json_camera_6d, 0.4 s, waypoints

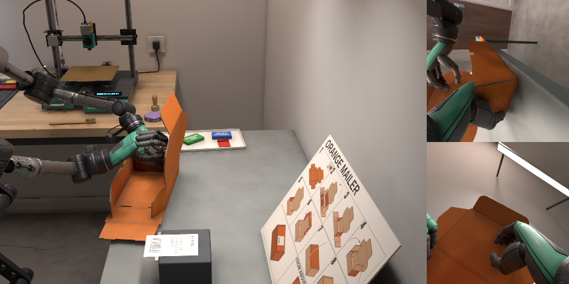R -142 26 1321, 90 27 34, 37 -88 -30, 25, tips 17 31 122, 20 68 123, 4 75 124, -12 81 122, -28 85 109. L -159 75 1501, 74 62 25, 9 -45 89, 6, tips 14 -34 124, 21 -54 125, 4 -56 124, -13 -54 121, -28 -52 109. Base. Camera 1571, -1 -91 -41
{"right": {"position": [-0.142, 0.026, 1.321], "rotation": [-0.215, -0.401, 0.890, 0.374, -0.876, -0.305], "gripper": 0.025, "thumb": [0.017, 0.031, 0.122], "index": [0.020, 0.068, 0.123], "middle": [0.004, 0.075, 0.124], "ring": [-0.012, 0.081, 0.122], "little": [-0.028, 0.085, 0.109]}, "left": {"position": [-0.159, 0.075, 1.501], "rotation": [-0.665, 0.637, 0.390, 0.086, -0.454, 0.887], "gripper": 0.006, "thumb": [0.014, -0.034, 0.124], "index": [0.021, -0.054, 0.125], "middle": [0.004, -0.056, 0.124], "ring": [-0.013, -0.054, 0.121], "little": [-0.028, -0.052, 0.109]}, "base": [0.000, 0.000, 0.000]}

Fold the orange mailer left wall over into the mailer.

{"right": {"position": [-0.098, 0.030, 1.319], "rotation": [-0.220, -0.399, 0.890, 0.418, -0.863, -0.284], "gripper": 0.056, "thumb": [0.015, 0.011, 0.125], "index": [0.021, 0.082, 0.126], "middle": [0.004, 0.083, 0.126], "ring": [-0.012, 0.083, 0.122], "little": [-0.028, 0.085, 0.109]}, "left": {"position": [-0.159, 0.089, 1.507], "rotation": [-0.632, 0.659, 0.407, 0.097, -0.454, 0.886], "gripper": 0.000, "thumb": [0.016, -0.046, 0.120], "index": [0.021, -0.048, 0.123], "middle": [0.005, -0.055, 0.124], "ring": [-0.013, -0.053, 0.121], "little": [-0.027, -0.053, 0.109]}, "base": [0.000, 0.000, 0.000]}
